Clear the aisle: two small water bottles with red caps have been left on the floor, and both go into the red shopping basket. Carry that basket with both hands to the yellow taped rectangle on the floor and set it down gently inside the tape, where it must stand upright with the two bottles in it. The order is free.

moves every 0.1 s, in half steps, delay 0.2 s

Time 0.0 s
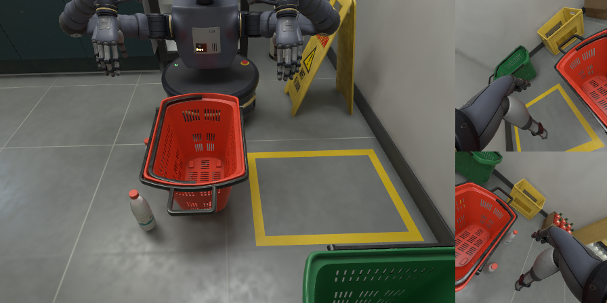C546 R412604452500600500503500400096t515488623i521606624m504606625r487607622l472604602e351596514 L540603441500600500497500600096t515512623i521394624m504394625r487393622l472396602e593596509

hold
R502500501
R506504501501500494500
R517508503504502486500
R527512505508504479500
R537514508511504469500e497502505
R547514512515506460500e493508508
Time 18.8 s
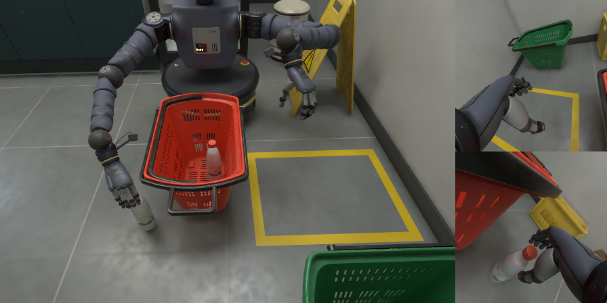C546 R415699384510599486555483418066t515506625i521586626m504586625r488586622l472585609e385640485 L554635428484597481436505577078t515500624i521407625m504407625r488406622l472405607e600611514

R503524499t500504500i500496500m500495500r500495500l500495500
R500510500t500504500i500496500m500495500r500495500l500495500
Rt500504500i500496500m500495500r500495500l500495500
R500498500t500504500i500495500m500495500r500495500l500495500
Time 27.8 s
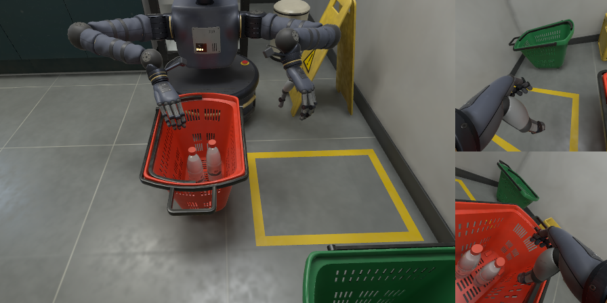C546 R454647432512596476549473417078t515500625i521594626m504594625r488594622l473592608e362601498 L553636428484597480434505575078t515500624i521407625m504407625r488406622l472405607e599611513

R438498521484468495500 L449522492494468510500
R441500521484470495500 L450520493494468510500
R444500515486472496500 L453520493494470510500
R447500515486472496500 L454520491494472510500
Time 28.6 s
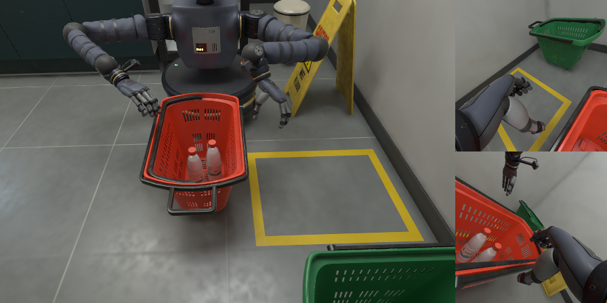C546 R428645440533587464576453455078t515500625i521594626m504594625r488594622l473592608e342613526 L533644424483592465408498540078t515500624i521407625m504407625r488406622l472405607e583615496

R477518514483466494500e500520507 L447520491493466512500
R493526512481468496500 L447522491493468512500
R511534509484470495500 L450522493495470509500
R526534504488476497500 L459516494496476507500e451502480
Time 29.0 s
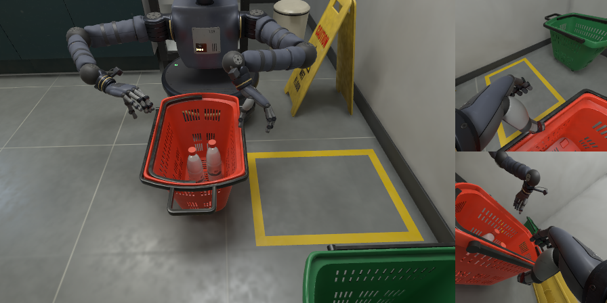C546 R421649443547580463582445485078t515500625i521594626m504594625r488594622l473592608e340621531 L520650422486588454401491512078t515500624i521407625m504407625r488406622l472405607e567620486

R527532502492484498500e512526477 L473512495497484505500e471494487
R515514502496492500500e506522490
Re502506497 L497500501499498502500
R500498500500500500500
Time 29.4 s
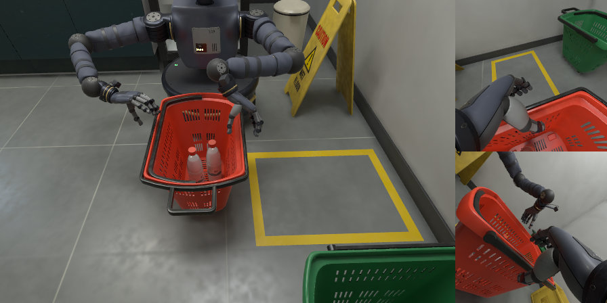C546 R425655444554576464582442502078t515500625i521594626m504594625r488594622l473592608e342624527 L513652420490586450401487497078t515500624i521407625m504407625r488406622l472405607e559620483

hold
hold
hold
hold
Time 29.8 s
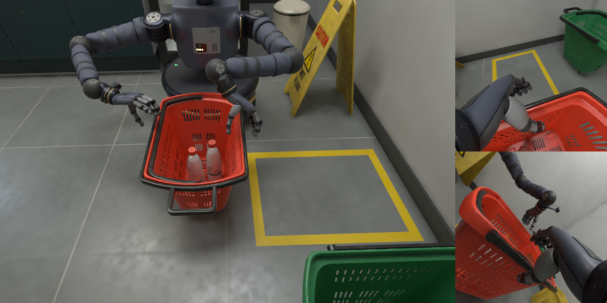C546 R425655444555576464582442503078t515500625i521594626m504594625r488594622l473592608e342625527 L512652420490586449401486496078t515500624i521407625m504407625r488406622l472405607e559620483

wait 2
R512514500t500504500i500496500m500495500r500496500l499494501 L498516499t500495500i500505500m500505500r500505500l500504502
R521526501l499494501e505524496 L497532498500502500500
R525534501t500504500m500495500r500496500l499495501e507528492 L495542497t500495500i500505500m500505500r500505500l500504501
R527536502500502500500t500504500i500496500m500495500r500496500l499500499e509526489 L495542497t500495500i500505500m500505500r500505500l500507501
R528538500t500504500m500495500r500496500l499503498e510532492 L494546499t500495500i500505500m500505500r500505500
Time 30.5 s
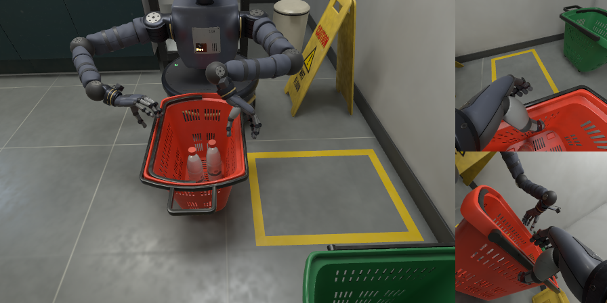C546 R428659445555576464582442503071t515504625i521590626m504589625r488590622l473584611e343629525 L512657420489586450401486497070t515496624i521411625m504411625r488410622l472409609e559623483

R525536501t500504500i500496500m500495500r500496500l499504498e511536493 L495542501t500495500i500505500m500505500r500505500l500506500
R522530502t500504500i500496500m500495500r500496500l499504498e511532493 L496538500t500496500i500505500m500505500r500505500l500505500
R519524500t500504500i500496500m500495500r500495500l499503498e510524492 L496530500t500495500i500505500m500505500r500505500l500504500
R510514499t500504500i500496500m500495500r500495500l499508498e505512496 L497518501t500496500i500505500m500505500r500505500l500505500
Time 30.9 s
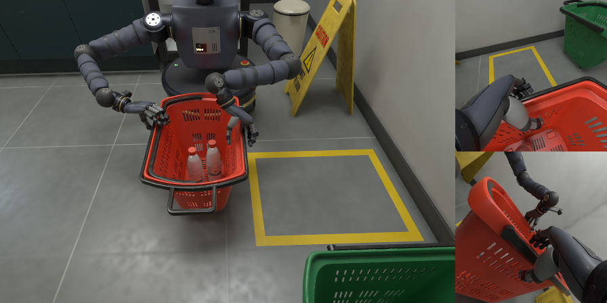C546 R434667445554576464582442502062t515508625i521586626m504584626r488586622l473583611e346636524 L510667420489586450401486497059t515490624i521417625m504417625r488416622l472417609e558628483

Rt500504500i500496500m500495500r500495500e503506499 Lt500496500i500505500m500505500r500505500l501500500
Rt500504500i500496500m500495500r500495500 Lt500496500i500505500m500505500r500505500l500499500
Rt500504500i500495500m500495500r500495500 Lt500496500i500505500m500505500r500505500
Rt500504500i500495500m500495500r500495500 Lt500496500i500505500m500505500r500505500
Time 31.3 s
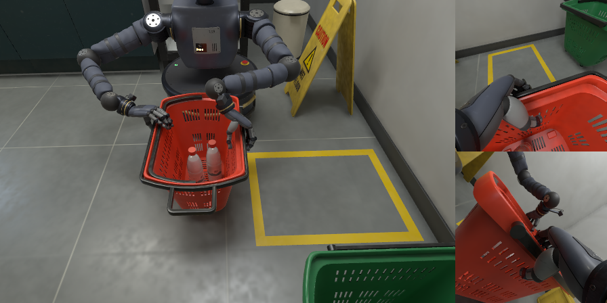C546 R436670445554576464582442502051t515513625i521581626m504577626r488579622l472589609e346638523 L510670420489586450401486498047t515485624i521423625m504423625r488422622l473420609e558629483

Rt500504500i501495500m500494500r500494500 Lt500496500i500505500m500505500r500505500
Rt500504500i501494500m500494500r500494500 Lt500496500i500505500m500505500r500505500
Rt500504500i500494500m500494500r500494500 Lt500496500i500505500m500505500r500505500
Rt500504500i500494500m500494500r500494500 Lt500496500i500505500m500505500r500505500
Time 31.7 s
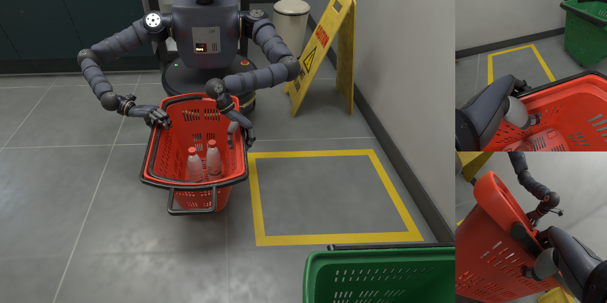C546 R436670445554576464582442502040t515517625i521575626m504570626r488573622l472590609e346638523 L510670420489586450401486498036t515481624i521429625m504429625r488429622l472419609e558629483

Rt500504500i500494500m500494500r500494500 Lt500496500i500505500m500505500r500505500
Rt500505500i500494500m500494500r500494500 Lt500496500i500505500m500505500r500505500
Rt500505500i500494500m500494500r500494500 Lt500496500i500505500m500505500r500505500
Rt500505500i500494500m500494500r500494500 Lt499500500i500505500m500505500r500505500
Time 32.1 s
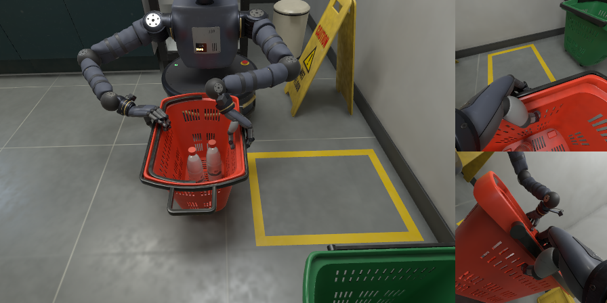C546 R436670445554576464582443502028t515522625i521567626m504563626r488565622l472590609e346638523 L510670420489586450401486498026t515476624i521436625m504436625r488435622l472419609e558629483

Rt500505500i500494500m500494500r500494499 Lt500501500i500505500m500505500r500505500
Rt500505500i500493500m500494500r500499499 Li500500499m500505500r500505500
Rt500505500i500493500 Lm500505500r500505500
Rt500505500i500493500m500500499 Li500499500m500505500r500505500
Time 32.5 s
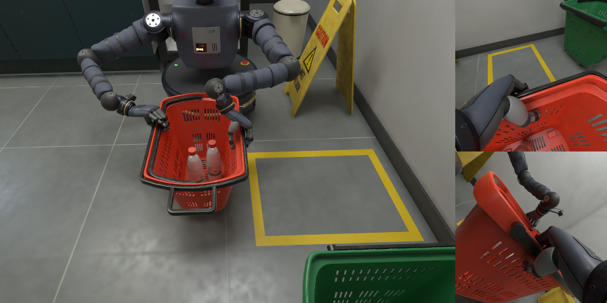C546 R436670445554576464582442502015t515528625i521560626m504556626r488560622l472590609e346638523 L510670420489586450401486498021t515477625i521440626m504442626r488441622l472419609e558629483

Rt500505500i500496500 Lm500505500r500505500
Rt500505500i500498499m500500499 Lt501484496i500506498m500503498r500502500
R497500501t500508498i499490497m500496499 L500498500t502470490i499514495m500505496l500501500
R497488501t502522491i498482493m501491497r500498499l501499500 L500486500t504461483i499519492m500507495l500502500
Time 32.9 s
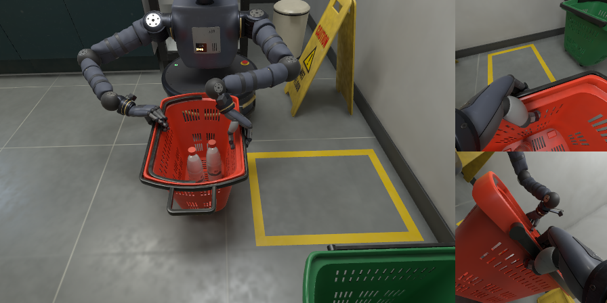C546 R436669445554576464582443502009t515532625i522557627m504555626r488561621l472590609e346638523 L510670420489586450401486498019t515477625i521438626m504447626r488447622l472419609e558629483

R498474499t504533483i498477489m501487494r500495498 L501472498t504463484i499516493l500503500
R498458499t504536481i498478489m501488494l500498501 L503458499t505462483i500516493m500505498r500501500l500503500
R499444502i499483492l500497501 L504446500i500516494r500502500l500503500
R499442502t504533483m501489494 L504444500t508463483l500503500
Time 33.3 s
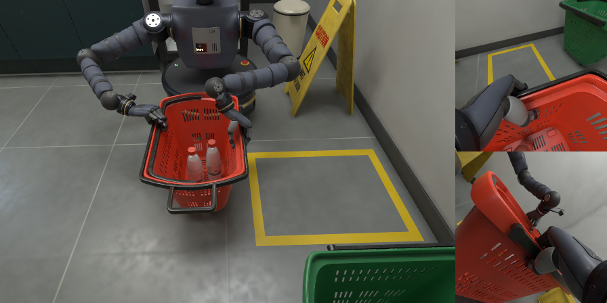C546 R436668445554576464582443502000t516536623i520550624m504553625r488559621l473589609e346637523 L509668419488586451401485498008t513471624i520443623m504455621r488447622l472422609e558627483

R496442502l500499500 L503442499
R495444504 L504446500
R495452504 L503454502l500502500
R496470502 L504470500
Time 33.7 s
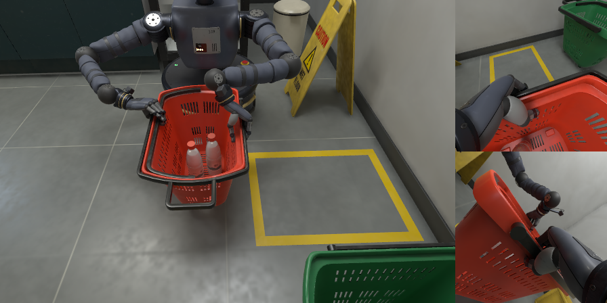C546 R436659445554576464582442502000t516536623i521550624m505552625r488558620l472586610e345634523 L509659420488586451401485498007t513471624i520443624m504456620r488449622l472425609e558623482

R497480501t503533483l500499500
L505486499
hold
R501484503 L507484500t508462483l499501500
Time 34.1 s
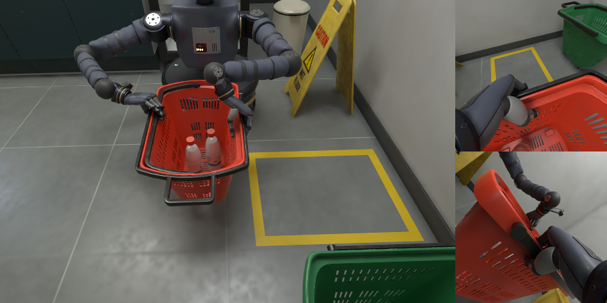C546 R436656445554576464582442502000t516536623i521550624m505552625r488558620l472586610e345633523 L509656420488586451401485498007t513471624i520443624m504456620r488449622l472426609e558623482

R518482501 L524482498
R538478499e510494476 L546480497e533488511
R559476498t502533484i499485493m500489493l500499500e517494464 L568478496t509462482l500502500e550486518
R575474499e523496453 L584474497e558488528
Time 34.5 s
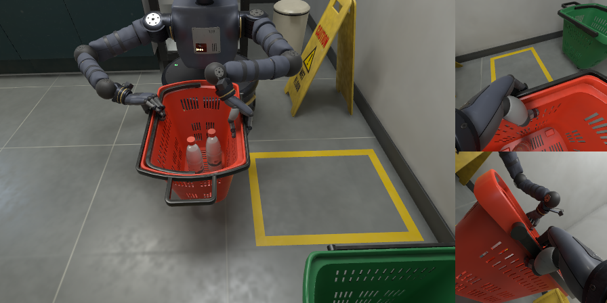C546 R438656445554576464582442502000t516536623i521550624m505552625r488558620l472586610e346633522 L511656420488586451401485498007t513471624i520443624m504456620r488449622l471427609e559622483

R589474500e531492444 L595472497e565486532
R596474499e537484438 L603472496e567486536
R599470499m497488493r500497499e545476433 L605470496e567486540
R599470499e550468432 L607470497l501501500e561488542
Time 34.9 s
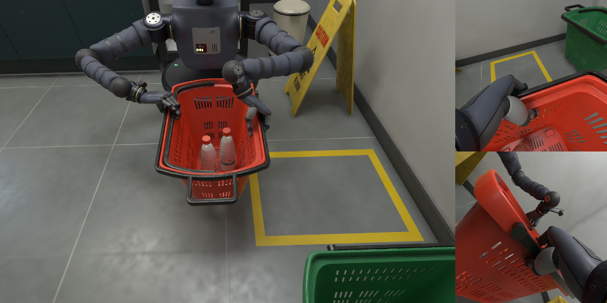C546 R454654444554576465582443502000t516536623i520550624m508552625r488558620l472585610e351633512 L527654419487586451401485498007t514471624i520443624m504456620r488449622l471429609e571621488

R597472498e555460432 L607474497e558490547
R598474496t504533484m503490494r501496499e562450432 L607476497e553490548
R598476496e567438435 L607478497e546492544
R598478496e577424439 L607478497e541496541
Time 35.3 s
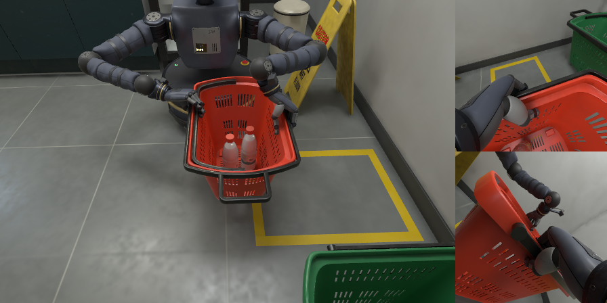C546 R479651443554576465582443502000t515536623i519550624m502552625r487558620l472585610e366626494 L552651418487586451401485499007t514471624i520443624m504456620r488449622l472429609e588619500

R598480496e585408444 L605482496e541494541
R598482496m502488493l501499500e599398448 L605484496e535494539
R598484496e613394460 L607486497e529496536
R598486496e618410471 L607490497e527498533
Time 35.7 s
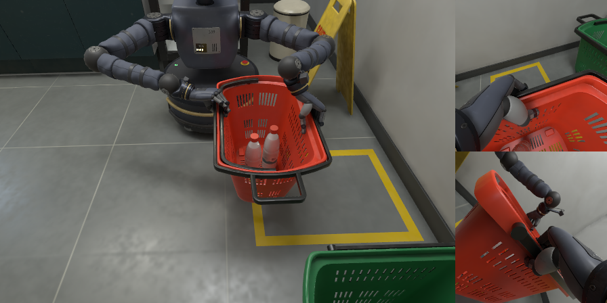C546 R499650442554576465582443502000t515536623i519550624m503552625r488558621l472585610e379615484 L572650417487586451401484498007t514471624i520443624m504456620r488449622l472429609e595618508

R601492491497502501500t504533483i499481490m496491495r500497499e626430477 L609494498t510461481i500514495l499501500e521500531
R601494495 L607496497t506462483i500517493l500502500e519500527
R595494497 L603496496e514500523
R595496497 L604498497l501503500e512498519
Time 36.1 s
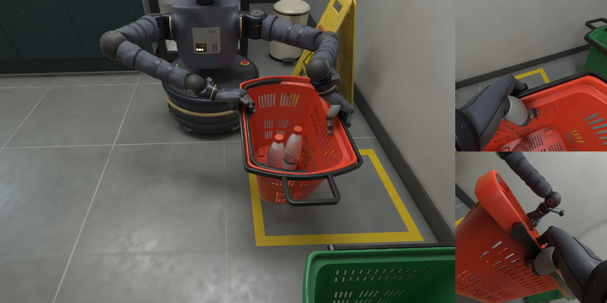C546 R524651441554577465582443502000t516536623i521549624m506552625r488558621l473584610e409599476 L597651416487586451401484498007t514471624i520443624m504457620r488449622l472430609e601618517

R596498495 L604500497
R596498495i497482491m502489494 L604500497
R596498495m502490495 L604498497
R594498496 L603500496
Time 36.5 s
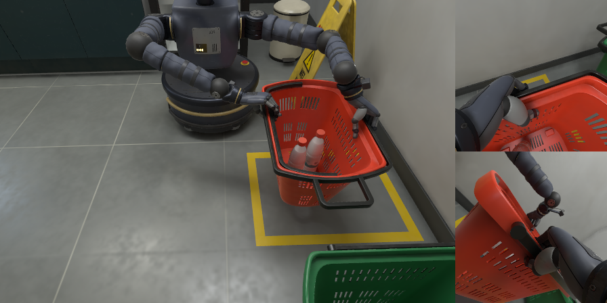C546 R543654440554577465582443502000t516536623i522549624m503552625r488558621l473584610e426602476 L617654415487586451401484498007t513472624i521443624m504457620r488449622l472432609e603619519

R585500498 L591502496
R569504497 L575506499
R542512497 L549512499
R518518497 L526518499
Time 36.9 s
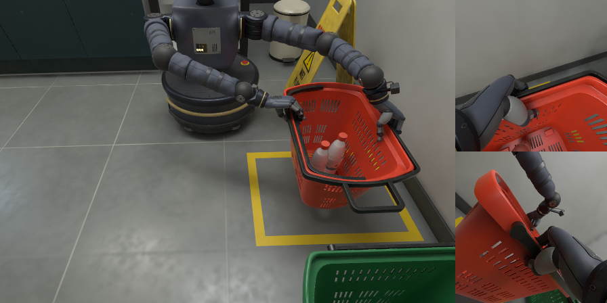C546 R566659440554577465582443502000t517536623i522550624m506552625r488558621l473584610e448619479 L640659415487586451401484498007t513472624i521443624m504457620r488449622l472433609e601621517

R504518498 L511518497
R498514499 L505514499e500504500
R496508500 L503508499e501502503
R496504502 L503504502e502504504
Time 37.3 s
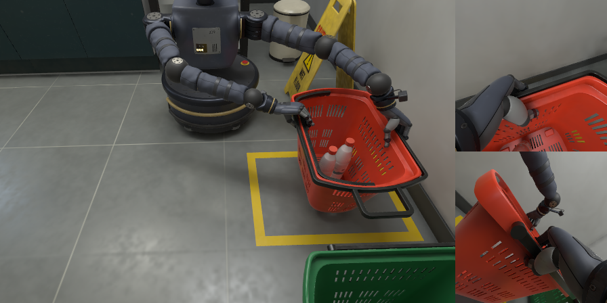C546 R571666439554576465582443502000t517536623i522550624m506552625r488558621l473584610e451630482 L644666415487586451401484498007t513472624i521443624m504457620r488449622l472433609e600623515

R497504501 L502504501e502506501
R496504500 L503506499t507461482l500501500e499504502
R496498500 L503502499
L502502501
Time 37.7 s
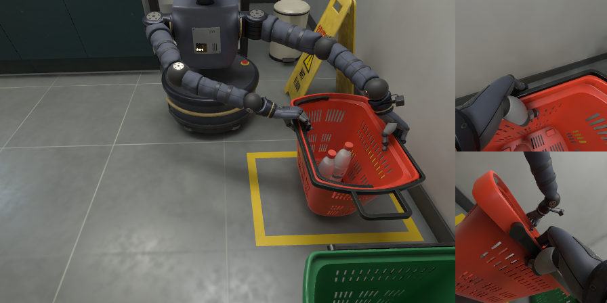C546 R571670439555576464582442503000t516537623i522550624m506552625r488558621l473584610e452635483 L645669415487586450401484498007t514472624i521444623m504457620r488449622l472433609e601624516

R495498501
hold
L501502498500496496500
Ll501501500
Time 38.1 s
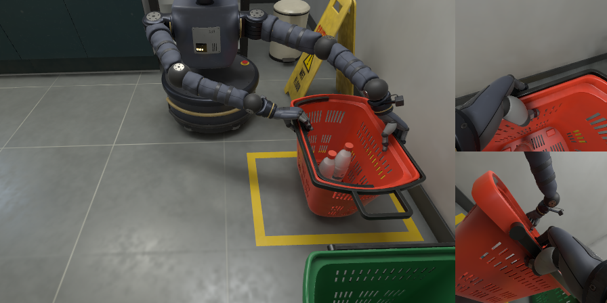C546 R571670439554576464582442503000t516537622i522550624m506552625r488558621l473584610e452634483 L645669415487585450401484498007t514472624i521444623m504457620r488449622l472433609e601624516

hold
hold
R496504500t503525489i498486494m499492496r500497499 L501508498t504469489i499512495
Rt501509497i499495498m499497499r500499500 Lt501489498i500504499
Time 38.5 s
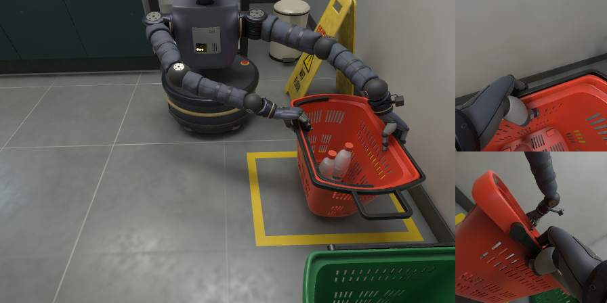C546 R571670439554576464582443503000t516537622i522550624m506552625r488558621l473584610e452634483 L645669415487585449401484498007t514472624i521444623m504457620r488449622l473434609e601624516

R496504500t501499500i501500500m500501500r500501500l500501500 Lt500501500i500499500m500499500r500499500l500499500
Rt502498500i504501500m501502500r500502500l500503500 Lt500502499i500498500m500498500r500497500l500497500
Rt501497500i501502499m501503499r500503500l500502500 Lt500502499i500497500m499496500r500496500l500496500
Rt500496500i501503499m501504499r500504500l501502500 Lt500502499i500496500m499495500r500495500l500495500
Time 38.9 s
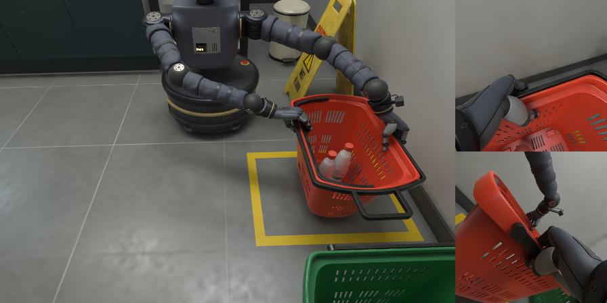C546 R571670439555576464582443503002t515536623i521552625m505554626r487559621l473584610e452635484 L645669415488585449401485498009t514474625i521443624m504457620r488449622l473434609e600624516

Rt500486501i501515500m500516500r500513500l500508498 L497502498t500507500i500485501m499479503r500483500l499490500
Rt499478502i501528500m500528500r500517500l500510497 Lt501515500i500477502m498472505r500479501l498479499
Rt499472502i499527501m498527500r500522500l499514494 Lt501520500i500472501m498467504r500476500l500475496
R500500500t499471501i498529500m498523500r500525500l499511495 Lt501522500i500472501m501473503r500475500l501473491
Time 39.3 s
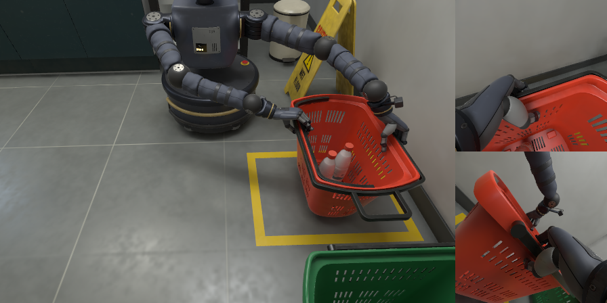C546 R571670439554576464582443503014t516530623i522558624m506561625r488566622l473589609e452635483 L645670415489586450401486497021t514478624i521436624m503449621r488441622l472427609e600624516

Rt500482500m498516500r500518500 Lt500514500i500484500m501483502l501479488
Rt500493499i499511500 Li500495499m502486500r500485499l502486490
Rt500501499l500502499 Lt500501500l501491493
Lm501494499l501497498
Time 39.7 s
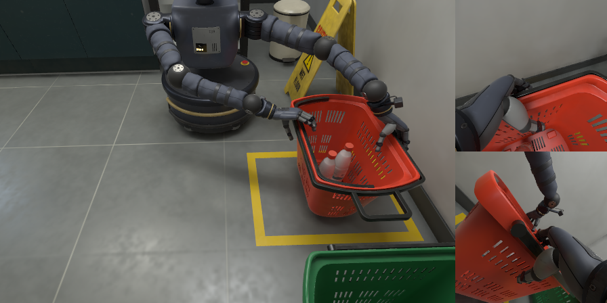C546 R571670439554576464582443503084t515496625i521595625m504595626r487596622l472603603e452636484 L645670415490586450401486497082t515503624i521402626m503411626r488409622l472392600e600624515

R499496502 L498498499r500499500l502501501
R490482505 L501482503l502505504
R479466508 L505464508l502505503
R470456510 L507448511l500505504
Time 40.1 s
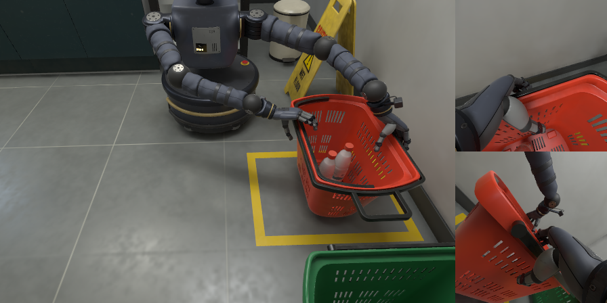C546 R570670440554576464582443503085t515497624i521597625m504597626r487597622l472604602e450632482 L645670415490586450401486497085t515503624i521403625m504403625r488403621l473388596e600624516

R465454512l500499501 L508444514l500508505
R461452514l500497502e466412491 L505440519l499506504
R459448517l500496502 L502436524l499508505
R451444527l501495502e452420499 L494432534l499504503
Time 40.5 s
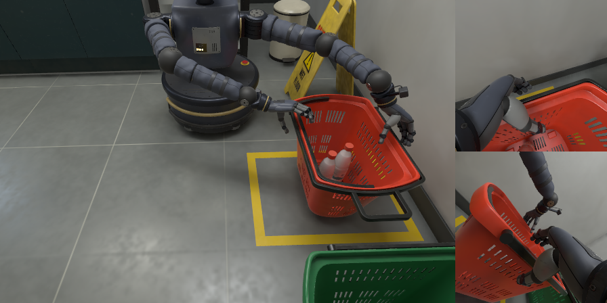C546 R565661442555576464582442503085t515497624i521597625m504597626r487597622l472604603e447613479 L646660417490586450401486497085t515503624i521403625m504403625r488403622l473394601e602621518

R445438533l501496502e449416504 L489430545l499504502
R443440533e449416511 L483430551l500502501
R444444534 L483434551
R454452530 L486446543
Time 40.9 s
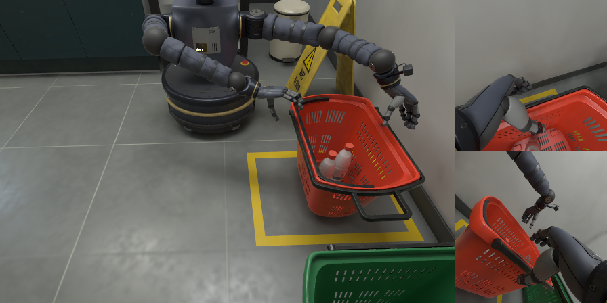C546 R552648448554576464582442503085t515497624i521597625m504597626r487597622l472598605e434591480 L645644426490586449401487496085t515503624i521403625m504403625r488403622l472404606e607616528

R466466522 L489460533
R484482511 L494480517
hold
R500500500
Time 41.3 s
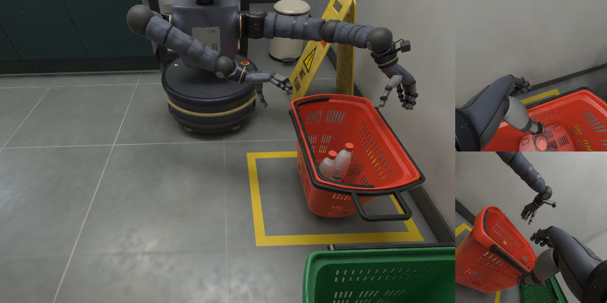C546 R543638453554576464582442503085t515497624i521597625m504597626r487597622l473597606e427580483 L642633434490586449401486496085t515503624i521403625m504403625r488403622l472403606e610614534

L500500500
hold
hold
hold
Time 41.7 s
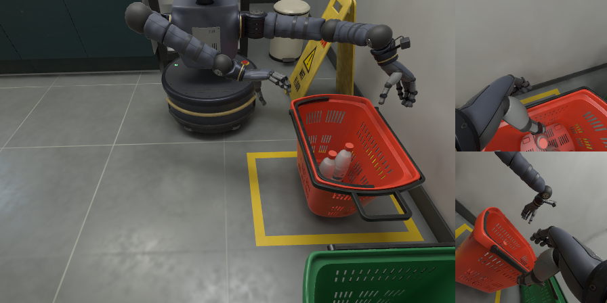C546 R543638454554576464582443503085t515497624i521597625m504597626r487597622l473597606e427580483 L642633434490586449401486497085t515503624i521403625m504403625r488403622l472403606e610614534

hold
hold
hold
hold
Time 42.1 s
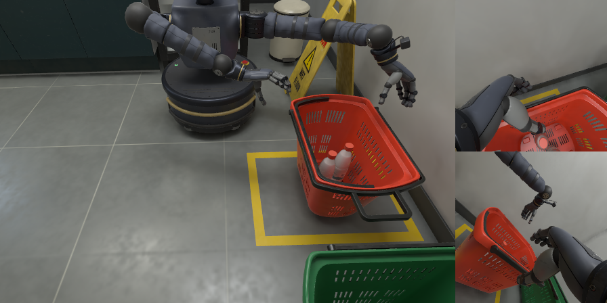C546 R543638453554576464582443503085t515497624i521597625m504597626r487597622l473597606e427580483 L642633434490586449401486497085t515503624i521403625m504403625r488403622l472403606e610614534

hold
hold
hold
hold
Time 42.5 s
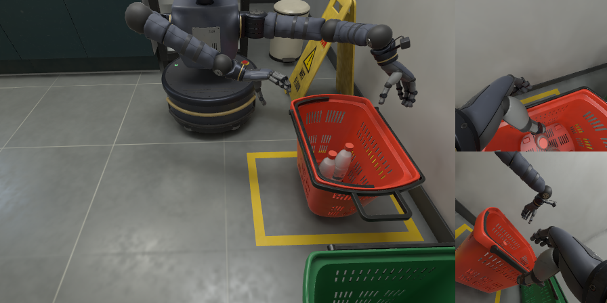C546 R543638453554576464582443503085t515497624i521597625m504597626r487597622l473597606e427580483 L642633434490586449401486497085t515503624i521403625m504403625r488403622l472403606e610614534

done
